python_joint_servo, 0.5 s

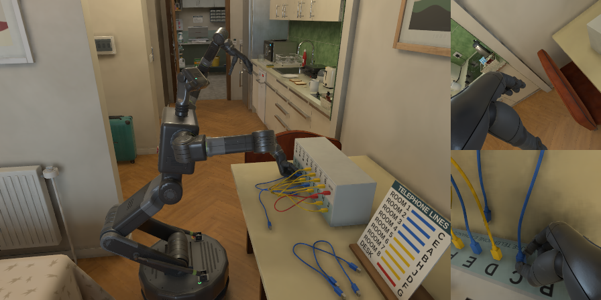R joints 106 12 -114 87 59 -97 -60, 596 -162 847, 70 -71 -9, -15 -3 -99, 0, tips 18 38 123, 16 58 125, 7 45 63, -10 43 56, -22 42 51. L joints 155 52 -83 87 101 -112 38, 399 300 1266, 0 0 -100, -100 0 0, 96, tips 15 12 123, 21 -106 124, 4 -106 125, -13 -107 122, -28 -104 102. Torso joints 179. Base. Camera 50 -1405 1557, 14 91 -40, 99 -16 -2
right.servo_j([1.853, 0.207, -1.993, 1.519, 1.032, -1.701, -1.054])
right.gripper.move(0.000)
right.move_thumb(0.018, 0.038, 0.123)
right.move_index(0.016, 0.058, 0.125)
right.move_middle(0.007, 0.045, 0.063)
right.move_ring(-0.010, 0.043, 0.056)
right.move_little(-0.022, 0.042, 0.051)
left.servo_j([2.708, 0.911, -1.449, 1.524, 1.763, -1.954, 0.662])
left.gripper.move(0.096)
left.move_thumb(0.015, 0.012, 0.123)
left.move_index(0.021, -0.106, 0.124)
left.move_middle(0.004, -0.106, 0.125)
left.move_ring(-0.013, -0.107, 0.122)
left.move_little(-0.028, -0.104, 0.102)
torso.move(0.179)
base.move(0.000, 0.000, 0.000)

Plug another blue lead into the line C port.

right.servo_j([1.853, 0.211, -1.992, 1.529, 1.025, -1.702, -1.048])
right.move_thumb(0.018, 0.067, 0.109)
right.move_index(0.023, 0.027, 0.108)
right.move_little(-0.021, 0.042, 0.051)
